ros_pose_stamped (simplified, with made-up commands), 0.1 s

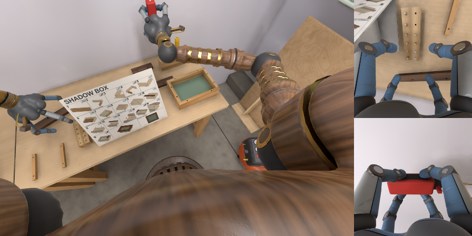R 852 -93 354, 100 3 0, -3 71 -71, 56, tips 0 -37 177, 36 -1 177, -1 39 177, -38 2 177. L 517 479 139, 3 -19 -98, -84 52 -13, 108, tips 0 64 179, 64 0 179, 0 -64 179, -64 0 179. Base. Camera 95 -14 746, 41 -11 -91, -26 -97 0
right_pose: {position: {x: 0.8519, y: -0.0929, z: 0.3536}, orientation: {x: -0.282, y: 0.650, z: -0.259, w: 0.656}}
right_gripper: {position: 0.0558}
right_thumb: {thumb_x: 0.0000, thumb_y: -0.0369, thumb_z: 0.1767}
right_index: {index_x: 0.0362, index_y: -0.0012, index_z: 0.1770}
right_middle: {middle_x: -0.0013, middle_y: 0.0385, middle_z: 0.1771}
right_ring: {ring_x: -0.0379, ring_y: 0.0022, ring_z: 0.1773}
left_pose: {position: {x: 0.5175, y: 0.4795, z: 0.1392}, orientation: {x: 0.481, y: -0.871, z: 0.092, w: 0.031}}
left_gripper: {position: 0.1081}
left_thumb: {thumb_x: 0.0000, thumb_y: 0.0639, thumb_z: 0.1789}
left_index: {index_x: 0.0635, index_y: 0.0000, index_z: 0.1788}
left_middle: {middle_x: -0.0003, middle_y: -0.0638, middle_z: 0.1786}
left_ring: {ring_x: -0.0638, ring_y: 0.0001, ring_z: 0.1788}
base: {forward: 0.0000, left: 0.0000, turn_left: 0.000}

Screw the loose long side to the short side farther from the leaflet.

right_pose: {position: {x: 0.8485, y: -0.0613, z: 0.3957}, orientation: {x: -0.230, y: 0.667, z: -0.312, w: 0.636}}
right_gripper: {position: 0.0407}
right_thumb: {thumb_x: 0.0000, thumb_y: -0.0063, thumb_z: 0.1599}
right_index: {index_x: -0.0068, index_y: 0.0068, index_z: 0.1510}
right_middle: {middle_x: 0.0027, middle_y: -0.0065, middle_z: 0.1491}
right_ring: {ring_x: 0.0081, ring_y: -0.0078, ring_z: 0.1483}
left_pose: {position: {x: 0.5186, y: 0.4724, z: 0.1058}, orientation: {x: 0.482, y: -0.871, z: 0.093, w: 0.028}}
left_thumb: {thumb_x: 0.0000, thumb_y: 0.0635, thumb_z: 0.1789}
left_index: {index_x: 0.0636, index_y: 0.0000, index_z: 0.1787}
left_middle: {middle_x: -0.0003, middle_y: -0.0635, middle_z: 0.1786}
left_ring: {ring_x: -0.0634, ring_y: 0.0001, ring_z: 0.1788}
base: {forward: 0.0001, left: 0.0000, turn_left: 0.000}
